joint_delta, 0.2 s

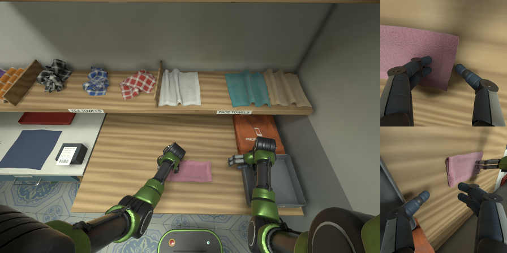R joints 14 3 89 -3 -91 -100, 476 -240 126, 4 61 -79, 6 79 61, 55, tips 0 -36 145, 12 35 147, -12 35 147. L joints -20 13 60 -32 -86 -64, 489 117 20, 0 -10 -99, 1 99 -10, 45, tips 0 32 146, 12 -31 147, -12 -31 147. Torso joints 806. Base. Head 0 54. Camera 106 -1 1002, 58 0 -81, 0 -100 0

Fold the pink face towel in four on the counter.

R500501499500500500501t500500500i500500500m500500500 L499504489500505504499t500501500i500500500m500500500 B500500500 E500500
